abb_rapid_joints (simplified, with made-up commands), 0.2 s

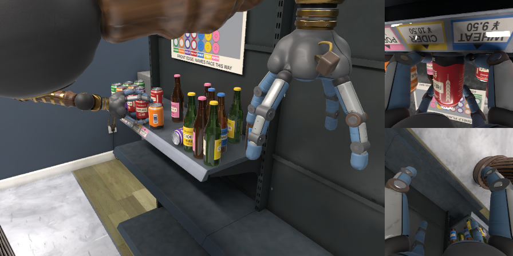R joints 93 90 -78 105 93 -101 -78, 503 -646 299, 0 0 -100, 0 100 0, 195, tips 0 -110 179, 109 0 179, 0 109 179, -109 0 179. L joints 99 55 -130 123 -38 -28 37, 651 291 64, 96 -20 -22, -1 72 -69, 110, tips 0 66 179, 67 0 179, 1 -63 179, -63 1 179. Torso joints 512. Base. Camera 81 -921 502, 53 76 -38, 82 -57 1
T_ROB_R: MoveAbsJ [93.1,90.4,-78.4,104.9,93.4,-101.1,-77.8], v10, fine, tool0;
T_ROB_R: g_MoveTo 195.4;
T_ROB_R: Set_thumb [0.0,-109.6,178.9];
T_ROB_R: Set_index [109.4,0.0,179.0];
T_ROB_R: Set_middle [0.0,109.4,179.0];
T_ROB_R: Set_ring [-109.4,0.0,179.0];
T_ROB_L: MoveAbsJ [99.4,54.8,-130.1,123.1,-38.2,-28.4,37.5], v10, fine, tool0;
T_ROB_L: g_MoveTo 109.6;
T_ROB_L: Set_thumb [0.0,66.4,178.5];
T_ROB_L: Set_index [66.5,0.2,178.6];
T_ROB_L: Set_middle [0.8,-62.8,178.7];
T_ROB_L: Set_ring [-62.6,0.6,178.6];
Set_torso [511.9];
Set_base [0.0,0.0,0.0];

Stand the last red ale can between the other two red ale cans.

T_ROB_R: MoveAbsJ [93.1,90.3,-78.5,104.8,93.4,-101.1,-77.9], v10, fine, tool0;
T_ROB_L: MoveAbsJ [92.8,61.7,-128.5,126.4,-26.6,-36.0,35.1], v150, fine, tool0;
T_ROB_L: g_MoveTo 109.4;
T_ROB_L: Set_thumb [0.0,64.8,178.1];
T_ROB_L: Set_index [68.4,0.7,178.6];
T_ROB_L: Set_middle [0.0,-63.6,178.7];
T_ROB_L: Set_ring [-63.3,0.9,178.7];
Set_base [0.0,0.2,0.0];
